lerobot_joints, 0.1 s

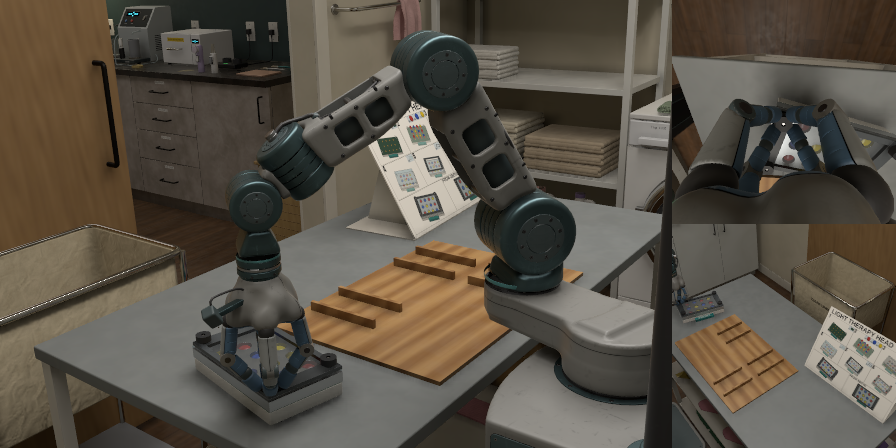R joints 16 -67 22 106 0 52 93, 457 250 69, 0 0 -100, 75 -66 0, 17, tips 0 -17 156, 17 0 156, 0 19 157, -20 0 157. Torso joints 579. Base. Camera -275 959 634, 61 -73 -32, -78 -63 -5
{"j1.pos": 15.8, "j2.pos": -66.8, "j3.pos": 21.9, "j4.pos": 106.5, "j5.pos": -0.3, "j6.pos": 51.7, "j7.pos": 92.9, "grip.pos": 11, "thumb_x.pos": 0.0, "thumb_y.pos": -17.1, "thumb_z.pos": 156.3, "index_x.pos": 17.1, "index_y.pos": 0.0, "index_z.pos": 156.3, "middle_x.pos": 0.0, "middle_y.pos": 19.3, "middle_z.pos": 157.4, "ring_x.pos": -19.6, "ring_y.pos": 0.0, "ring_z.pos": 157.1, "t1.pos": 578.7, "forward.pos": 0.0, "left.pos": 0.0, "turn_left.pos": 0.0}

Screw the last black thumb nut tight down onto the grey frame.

{"j1.pos": 15.9, "j2.pos": -66.9, "j3.pos": 21.6, "j4.pos": 106.6, "j5.pos": 0.0, "j6.pos": 51.8, "j7.pos": 93.0, "grip.pos": 2, "thumb_x.pos": 0.0, "thumb_y.pos": 3.5, "thumb_z.pos": 144.2, "index_x.pos": -12.8, "index_y.pos": 0.0, "index_z.pos": 136.2, "middle_x.pos": 0.0, "middle_y.pos": -14.0, "middle_z.pos": 135.7, "ring_x.pos": 11.9, "ring_y.pos": 0.0, "ring_z.pos": 135.9, "t1.pos": 578.8, "forward.pos": 0.0, "left.pos": 0.0, "turn_left.pos": 0.0}
